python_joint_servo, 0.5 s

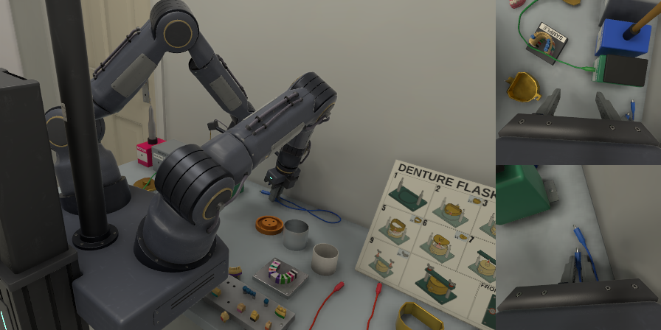R joints 0 71 12 70 -24 39 -56, 589 -37 14, 6 28 -96, 98 -20 0, 10. L joints -57 61 -38 98 2 48 121, 420 43 116, -2 30 -96, 100 4 0, 68. Torso joints 535. Base. Camera -364 -641 647, 72 55 -42, 62 -78 5
right.servo_j([-0.005, 1.237, 0.207, 1.223, -0.426, 0.675, -0.976])
right.gripper.move(0.010)
left.servo_j([-0.999, 1.067, -0.658, 1.719, 0.032, 0.843, 2.120])
left.gripper.move(0.068)
torso.move(0.535)
base.move(0.000, 0.000, 0.000)

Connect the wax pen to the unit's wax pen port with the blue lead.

right.servo_j([-0.012, 1.173, 0.217, 1.255, -0.417, 0.711, -0.969])
right.gripper.move(0.000)
left.servo_j([-1.000, 1.066, -0.658, 1.720, 0.032, 0.843, 2.121])
